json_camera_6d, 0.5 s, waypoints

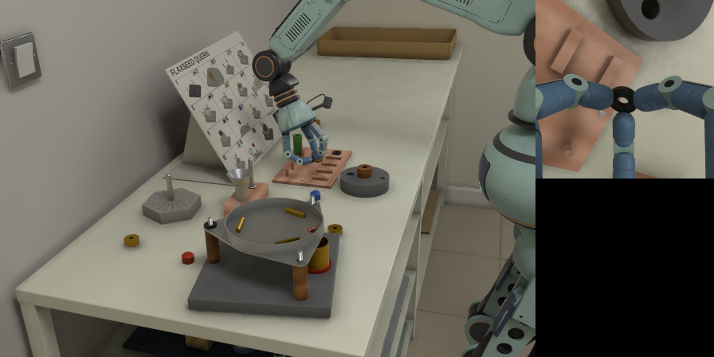R 113 -42 1503, 41 91 9, -28 21 -94, 17, tips 0 -18 133, 14 8 133, -13 7 132. Base. Camera 647, -5 -91 -41
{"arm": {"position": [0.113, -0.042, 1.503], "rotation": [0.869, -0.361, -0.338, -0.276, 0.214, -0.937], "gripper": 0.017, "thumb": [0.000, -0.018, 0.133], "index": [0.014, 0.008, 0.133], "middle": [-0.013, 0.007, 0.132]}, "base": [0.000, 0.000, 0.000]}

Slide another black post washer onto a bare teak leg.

{"arm": {"position": [0.097, -0.029, 1.384], "rotation": [0.882, -0.198, -0.428, -0.348, 0.341, -0.873], "gripper": 0.002, "thumb": [0.000, -0.016, 0.131], "index": [0.014, 0.005, 0.132], "middle": [-0.011, 0.006, 0.131]}, "base": [0.000, 0.000, 0.000]}
